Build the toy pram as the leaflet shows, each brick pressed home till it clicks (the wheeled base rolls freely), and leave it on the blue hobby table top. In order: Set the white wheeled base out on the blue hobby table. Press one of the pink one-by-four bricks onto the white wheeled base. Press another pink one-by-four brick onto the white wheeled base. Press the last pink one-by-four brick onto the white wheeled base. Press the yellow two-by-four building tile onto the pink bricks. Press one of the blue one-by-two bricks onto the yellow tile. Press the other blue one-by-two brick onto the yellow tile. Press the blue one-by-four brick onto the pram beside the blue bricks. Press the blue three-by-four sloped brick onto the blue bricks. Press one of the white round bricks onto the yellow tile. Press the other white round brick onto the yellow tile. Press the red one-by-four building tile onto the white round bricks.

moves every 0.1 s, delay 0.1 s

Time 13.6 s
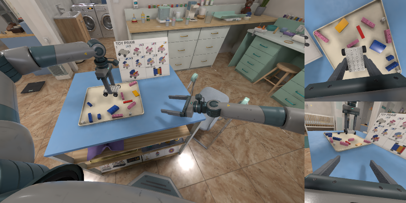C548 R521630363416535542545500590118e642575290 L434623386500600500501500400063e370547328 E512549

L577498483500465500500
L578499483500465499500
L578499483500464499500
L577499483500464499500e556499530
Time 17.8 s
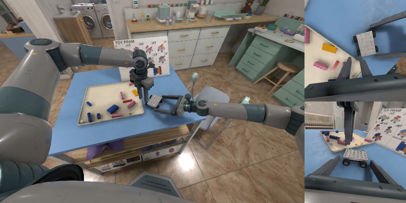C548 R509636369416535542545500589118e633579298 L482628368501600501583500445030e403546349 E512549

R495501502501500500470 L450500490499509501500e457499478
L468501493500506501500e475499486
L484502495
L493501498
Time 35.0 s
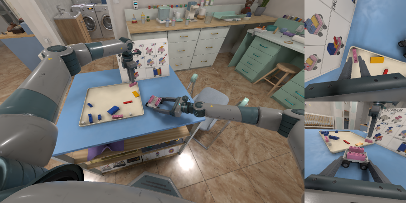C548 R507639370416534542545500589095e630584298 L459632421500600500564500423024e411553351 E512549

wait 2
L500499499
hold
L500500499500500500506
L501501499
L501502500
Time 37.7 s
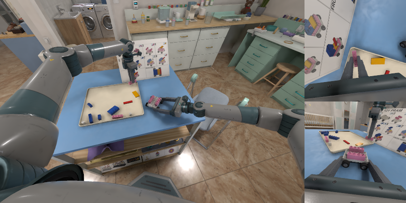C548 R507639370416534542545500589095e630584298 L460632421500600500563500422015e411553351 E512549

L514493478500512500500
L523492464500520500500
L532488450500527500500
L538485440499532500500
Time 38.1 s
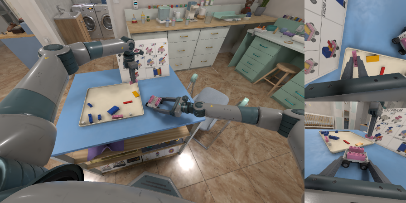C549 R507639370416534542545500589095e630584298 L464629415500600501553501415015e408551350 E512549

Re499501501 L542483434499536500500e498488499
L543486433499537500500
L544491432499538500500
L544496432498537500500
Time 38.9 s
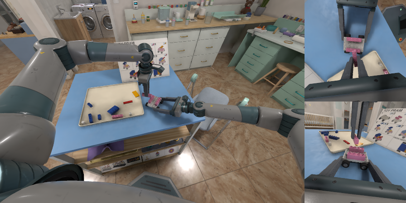C548 R507639370416534542545500589095e630584299 L492623372500600501473501404015e411546351 E512549

L514507478499512500500
L507508489
hold
hold
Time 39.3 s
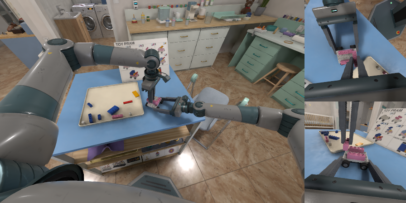C548 R507639370416534542545500589095e630584299 L499625363500600500456500410015e415548353 E512549

hold
hold
L500502499
L500505499
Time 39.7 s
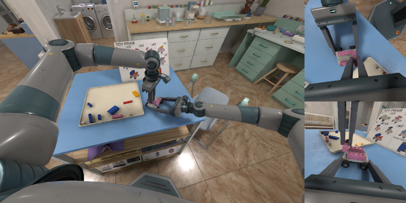C548 R507639370416534542545500589095e630584299 L499626363500600500456500410015e415548353 E512549

L500509499
L500511499
L500510499
L500508500
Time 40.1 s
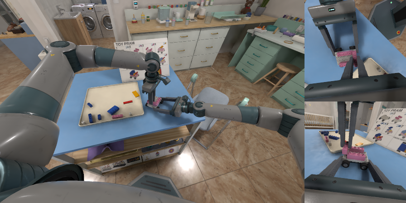C548 R507639370416534542545500589095e630584299 L499628363500600500456500410015e416550353 E512549

L500505500
L500503500
L500503500
L500503499
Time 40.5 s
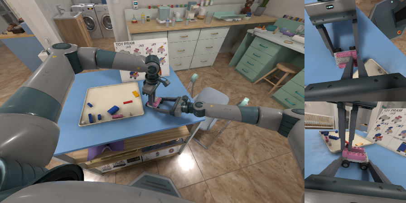C548 R507639370416534542545500589095e630584299 L499631363500600500456500410015e416551353 E512549

L500505499
L500507499
L500509499
L500511499
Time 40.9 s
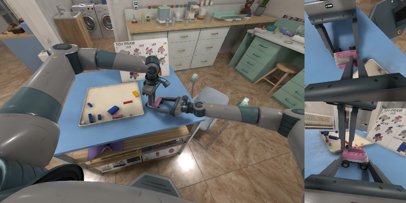C548 R508639370416534542545500589095e630584299 L499632363500600500455500410015e416552353 E512549

L500512499
L500509499500501500500
hold
hold
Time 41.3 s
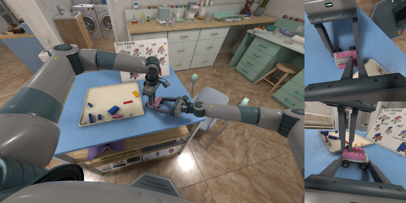C548 R508639370416534543545500589095e630584299 L499633364500600501456500410015e416553353 E512549

hold
L500504498
L500500498
L500499498
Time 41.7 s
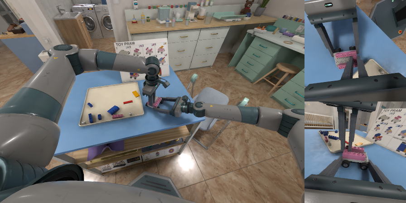C548 R508639370416534543546500589095e630584299 L499633364500600501455501411015e416553353 E512549

L500499498500500500515
hold
hold
hold
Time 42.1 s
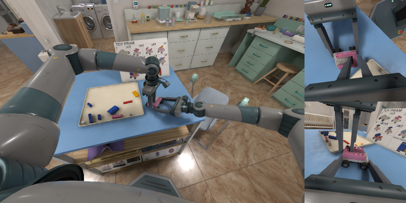C548 R507639370416534543545500589095e630584299 L499632363500600501455500410030e416552353 E512549

L500498499
L500493500
L500487500
L499483499
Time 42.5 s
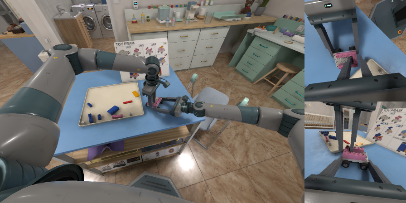C548 R507639370416534542545500589095e630584299 L499632363500600500455500411030e416552353 E512549

L497483498
L490488496500497500500
L480493492500494500500
L463497486500488500500
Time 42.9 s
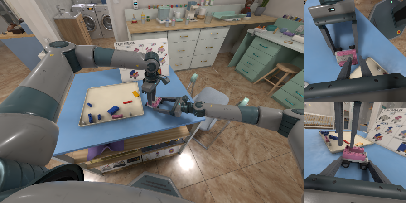C548 R507639370416534542545500589095e630584299 L498627363500600501456501410030e414549352 E512549

L447499481500483500500
L434499476499479500500
L427501473499476500500e431499467
L424506472499475500500
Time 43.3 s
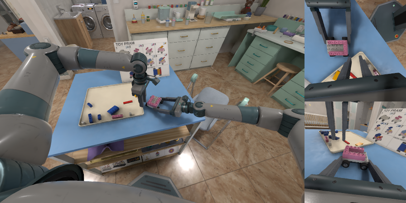C548 R507639370416534542545500589095e630584299 L482626357500600501472501404030e398549347 E512549

L425511472500476500500
L432514475500478500500
L443512479500482501500
L461508485499487501500
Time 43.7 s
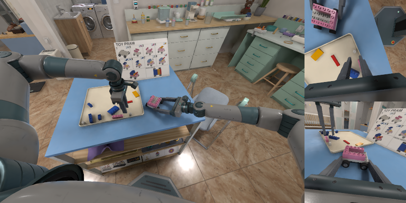C548 R508639370416534542545500589095e631584298 L457630348501600501501501400030e374551332 E512549

L477504490499492501500
L490501495
hold
L499499499
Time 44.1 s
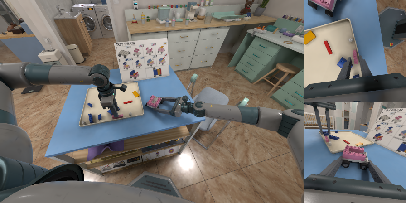C548 R508640370416534542545500589095e631584299 L447632344500600500513500401030e365553323 E512549

hold
L500499499
hold
hold
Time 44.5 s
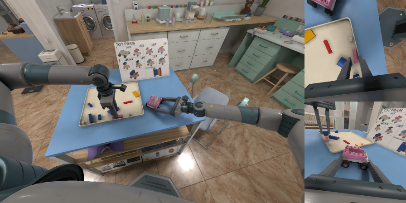C548 R508639370416534542545500589095e631584299 L446632344500600500513500401030e365553323 E512549

L501502499
L501506500500501500500
L500514500
L500519500
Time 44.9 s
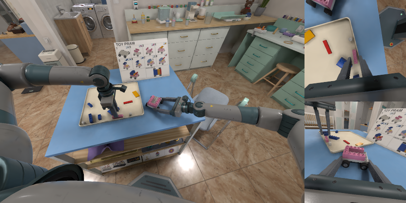C548 R508639370416534542545500589095e631584299 L446633344500600500513500401030e365553323 E512549

L500519499
L501513499
L501507500
L500502499500500500470
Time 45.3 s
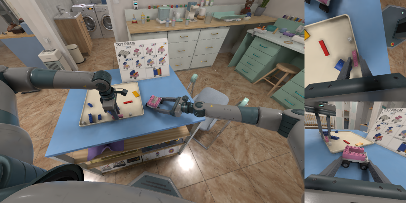C548 R508639370416534542545500589095e631584299 L446639344500600500512500401030e365556324 E512549

L500500499
hold
hold
L501498499
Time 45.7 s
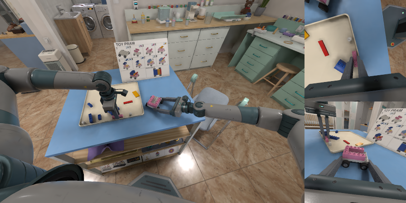C548 R508639370416534542545500589095e631584299 L446640344500600500512500401015e365557324 E512549

L501494499e501493502
L501487499e500492501
L500478499e499488500
L500472500
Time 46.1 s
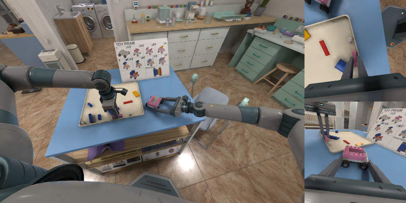C548 R508639370416534542545500589095e631584299 L446637344500600500512500401015e365555324 E512549

L502476501500501500500
L507485503500502500500
L518492509500505500500
L531493517500508500500
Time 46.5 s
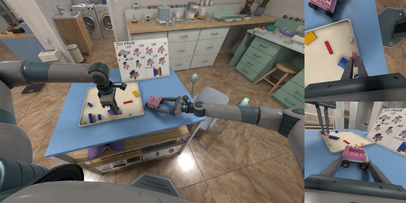C548 R508639370416534542545500589095e631584299 L447630345500600500511500401015e365551324 E512549

L546490526500512500500
L558486533501516500500
L566484537501518500500e564490544
L569484539501518500500e568488541
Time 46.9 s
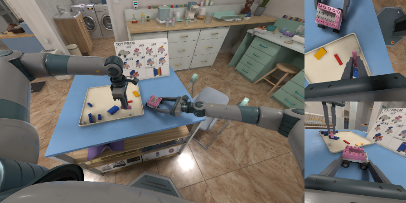C548 R508639370416534542545500589095e631584299 L463626355500600500496500400015e378550335 E512549

L570488540501518500500
L570493540501518500500
L569497539501519499500
L566499537501518499500
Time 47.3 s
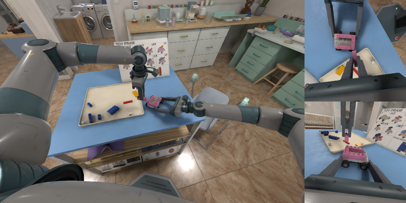C548 R507639370416534542545500589095e630584299 L487623369499600499474499403015e402546348 E512549

L556500532501515499500
L545501526502512499500
L529505517502508499500
L515508509
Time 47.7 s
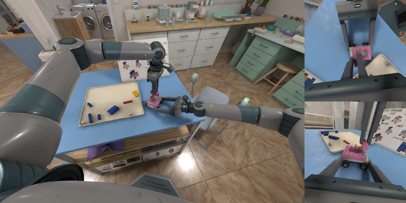C548 R507639370416534542545500589095e630583299 L506623379500600500458499409015e423548354 E512549

L505507503
hold
L500500500500500500500
hold
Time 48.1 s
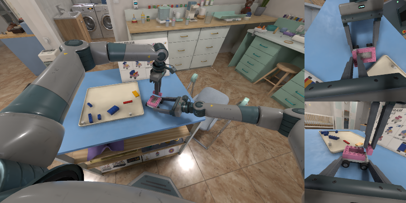C548 R507639370416534542545500589095e630583299 L508625381500600501456501410015e427549355 E512549

hold
hold
L499502499500501500500
L499505499
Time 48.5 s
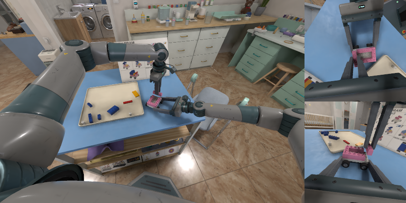C548 R507639370416534542545500589095e630584299 L508625381500600500456500410015e428549355 E512549

L499510499
L499513499
L499512498
L499508498
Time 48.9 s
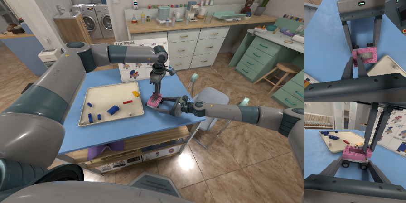C548 R507639370416534542545500589095e630583299 L508629381500600500455500411015e428551355 E512549

L499505498
L499503498
L500503499
L500503499
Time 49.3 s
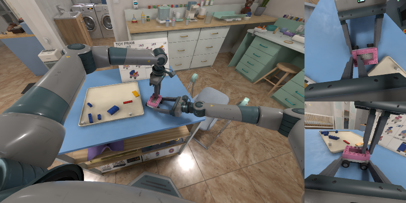C548 R507639370416534542545500589095e630583299 L508631381500600500455500411015e427552355 E512549

L500505499
L500507499
L500509499
L500512499
